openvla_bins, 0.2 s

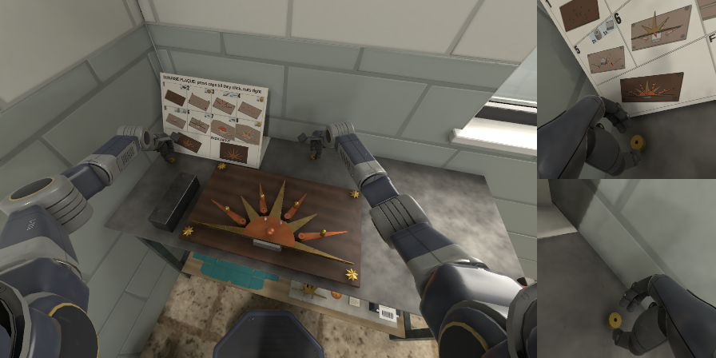R 189 -107 885, 0 57 82, -5 -82 57, 33, tips 15 23 124, 24 71 126, 6 71 125, -10 40 66, -22 39 60. L -393 -94 873, -1 57 82, 16 81 -57, 33, tips 15 -23 125, 23 -71 125, 6 -70 125, -10 -40 66, -22 -39 60. Base. Head 0 53. Camera 684, 0 -60 -80

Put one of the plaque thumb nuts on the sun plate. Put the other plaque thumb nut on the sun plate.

128 135 138 128 128 128 82 128 130 128 128 127 128 128 127 128 128 128 128 128 128 128 127 136 139 128 128 128 74 128 125 128 128 129 128 128 130 128 128 128 128 128 128 128 128 128 128 128 128
